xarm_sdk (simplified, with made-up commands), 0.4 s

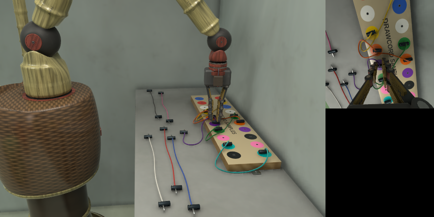R 599 -234 58, 1 -1 -100, 89 -46 2, 14. Base. Camera 56 -1056 475, 35 86 -37, 93 -37 0
arm.set_servo_cartesian([599.1, -233.9, 58.2, 179.1, 0.2, 62.9])
arm.set_gripper_position(89)
base.move(0.0, 0.0, 0.0)

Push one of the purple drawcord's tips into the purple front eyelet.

arm.set_servo_cartesian([600.6, -234.3, 56.5, 179.2, 0.3, 62.9])
arm.set_gripper_position(88)
